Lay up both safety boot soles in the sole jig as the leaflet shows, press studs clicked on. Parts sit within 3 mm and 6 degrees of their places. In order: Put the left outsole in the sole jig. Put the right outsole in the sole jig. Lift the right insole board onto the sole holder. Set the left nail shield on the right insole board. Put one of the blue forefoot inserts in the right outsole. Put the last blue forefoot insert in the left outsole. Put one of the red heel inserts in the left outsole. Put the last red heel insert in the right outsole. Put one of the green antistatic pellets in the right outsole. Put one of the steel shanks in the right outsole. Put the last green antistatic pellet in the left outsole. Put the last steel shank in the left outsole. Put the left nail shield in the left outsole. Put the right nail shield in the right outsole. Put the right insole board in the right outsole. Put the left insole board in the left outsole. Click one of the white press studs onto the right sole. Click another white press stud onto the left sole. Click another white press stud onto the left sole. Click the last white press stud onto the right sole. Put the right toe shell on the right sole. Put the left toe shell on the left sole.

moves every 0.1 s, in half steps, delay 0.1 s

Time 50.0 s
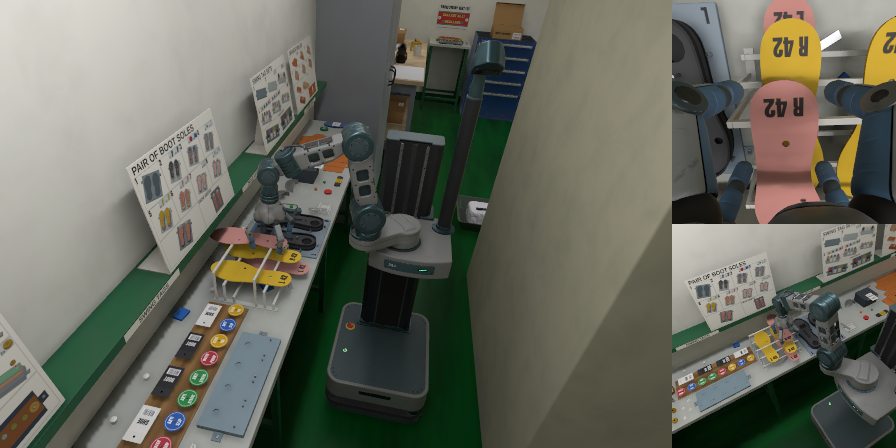C534 R452717543499600500415499448112t500434657i566500657m500565657r434500657e520627549

R500480500
R500490500
hold
hold
R507494486t500495500i505500500m500505500r495500500
R518486469
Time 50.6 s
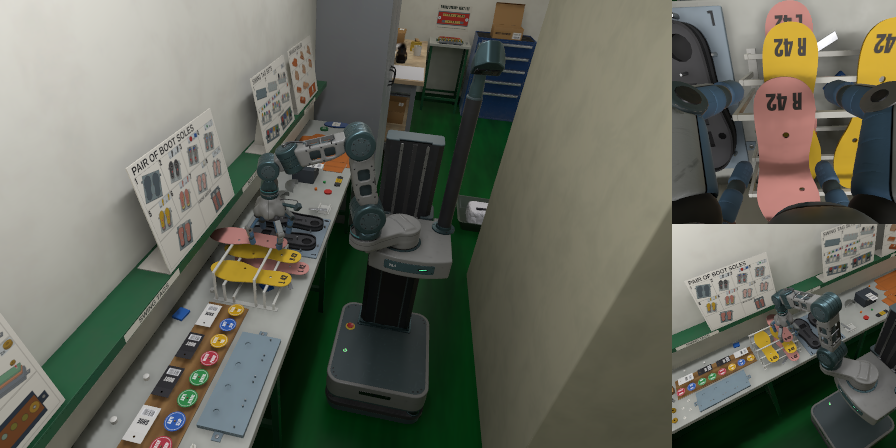C534 R453715542499600500415500448112t500434657i566500657m500565657r434500657e522627549

R535478440500498500500
R546476420
R553484407500496498500
R553498407
R550516413
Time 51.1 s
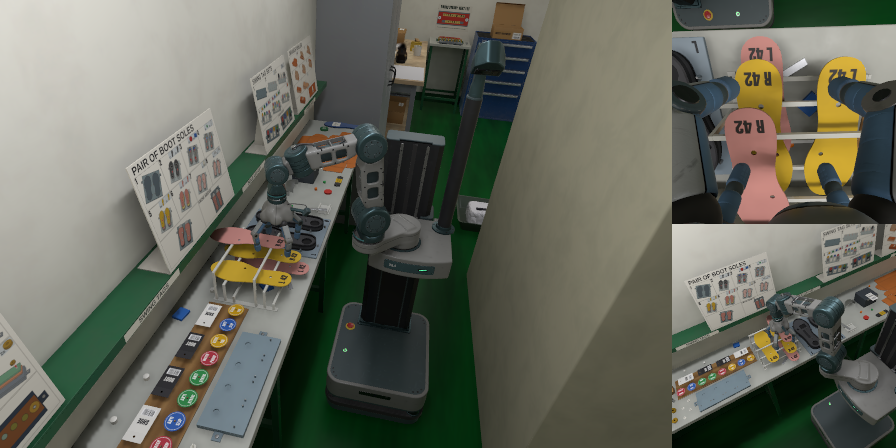C534 R463710524500600500416500446121t500430657i570500657m500570657r430500657e531626542

R546534422500498500500
R539550434498496500500
R531556448
R520546465
R513530479
